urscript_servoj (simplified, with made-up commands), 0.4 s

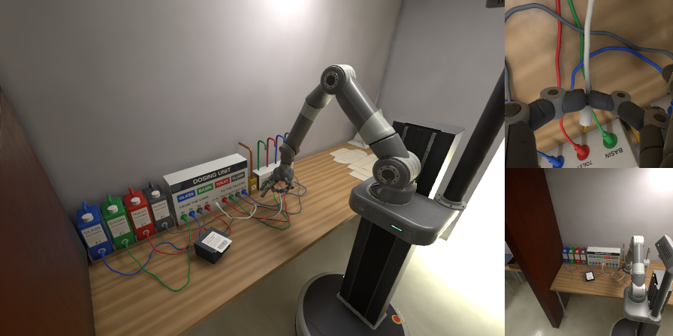R joints 87 40 4 117 -6 17 -54, 131 -508 98, 6 -15 -99, 83 -54 13, 0, tips 0 -14 158, 30 95 176, 0 8 160, -30 95 176. Torso joints 861. Base. Camera 875 264 841, -51 -71 -48, -81 59 -1
servoj([1.5176, 0.6999, 0.0743, 2.0382, -0.0985, 0.2909, -0.9366])
rq_move(255)
set_thumb([0.000, -0.014, 0.158])
set_index([0.030, 0.095, 0.176])
set_middle([0.000, 0.008, 0.160])
set_ring([-0.030, 0.095, 0.176])
set_torso([0.861])
set_base([0.000, 0.000, 0.0000])

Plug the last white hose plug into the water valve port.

servoj([1.7105, 0.8558, 0.2954, 1.8555, -0.2548, 0.3670, -1.2905])
set_thumb([0.000, 0.003, 0.147])
set_middle([0.000, -0.019, 0.140])
set_base([0.000, 0.000, -0.0002])
